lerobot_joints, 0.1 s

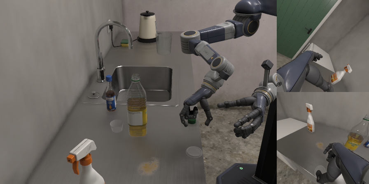R joints 14 81 -89 76 37 -70 116, 651 0 131, 29 41 -87, 82 -58 0, 41, tips 15 8 117, 15 85 118, 6 44 74, -10 40 66, -21 39 59. L joints 28 44 -54 94 -18 -56 133, 688 150 261, 86 -48 -18, -49 -87 1, 96, tips 15 12 123, 21 -106 124, 4 -106 125, -13 -107 122, -28 -104 102. Torso joints 646. Camera 1326 551 729, -53 -70 -47, -79 62 -4
{"right_j1.pos": 14.4, "right_j2.pos": 81.1, "right_j3.pos": -89.4, "right_j4.pos": 76.1, "right_j5.pos": 37.3, "right_j6.pos": -69.9, "right_j7.pos": 115.9, "right_grip.pos": 43, "right_thumb_x.pos": 14.7, "right_thumb_y.pos": 8.2, "right_thumb_z.pos": 117.3, "right_index_x.pos": 15.3, "right_index_y.pos": 85.0, "right_index_z.pos": 117.9, "right_middle_x.pos": 6.4, "right_middle_y.pos": 43.7, "right_middle_z.pos": 74.3, "right_ring_x.pos": -9.8, "right_ring_y.pos": 40.0, "right_ring_z.pos": 66.3, "right_little_x.pos": -21.5, "right_little_y.pos": 39.1, "right_little_z.pos": 59.4, "left_j1.pos": 28.0, "left_j2.pos": 44.1, "left_j3.pos": -53.6, "left_j4.pos": 94.0, "left_j5.pos": -18.1, "left_j6.pos": -56.2, "left_j7.pos": 133.0, "left_grip.pos": 100, "left_thumb_x.pos": 14.8, "left_thumb_y.pos": 12.4, "left_thumb_z.pos": 122.9, "left_index_x.pos": 21.0, "left_index_y.pos": -105.8, "left_index_z.pos": 124.2, "left_middle_x.pos": 3.9, "left_middle_y.pos": -106.4, "left_middle_z.pos": 125.5, "left_ring_x.pos": -12.6, "left_ring_y.pos": -107.0, "left_ring_z.pos": 121.9, "left_little_x.pos": -28.0, "left_little_y.pos": -104.4, "left_little_z.pos": 102.2, "t1.pos": 645.9}

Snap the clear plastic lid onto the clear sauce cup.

{"right_j1.pos": 14.5, "right_j2.pos": 81.1, "right_j3.pos": -89.4, "right_j4.pos": 76.0, "right_j5.pos": 37.3, "right_j6.pos": -70.0, "right_j7.pos": 115.8, "right_grip.pos": 43, "right_thumb_x.pos": 14.6, "right_thumb_y.pos": 8.2, "right_thumb_z.pos": 117.3, "right_index_x.pos": 15.4, "right_index_y.pos": 85.2, "right_index_z.pos": 117.9, "right_middle_x.pos": 6.4, "right_middle_y.pos": 43.7, "right_middle_z.pos": 73.7, "right_ring_x.pos": -9.9, "right_ring_y.pos": 40.9, "right_ring_z.pos": 66.3, "right_little_x.pos": -21.3, "right_little_y.pos": 39.1, "right_little_z.pos": 59.2, "left_j1.pos": 27.9, "left_j2.pos": 44.1, "left_j3.pos": -53.6, "left_j4.pos": 94.0, "left_j5.pos": -18.2, "left_j6.pos": -56.2, "left_j7.pos": 133.1, "left_grip.pos": 100, "left_thumb_x.pos": 15.1, "left_thumb_y.pos": 11.7, "left_thumb_z.pos": 123.4, "left_index_x.pos": 21.7, "left_index_y.pos": -106.1, "left_index_z.pos": 124.5, "left_middle_x.pos": 3.8, "left_middle_y.pos": -106.4, "left_middle_z.pos": 125.5, "left_ring_x.pos": -12.2, "left_ring_y.pos": -106.4, "left_ring_z.pos": 121.8, "left_little_x.pos": -28.1, "left_little_y.pos": -104.4, "left_little_z.pos": 102.8, "t1.pos": 642.7}
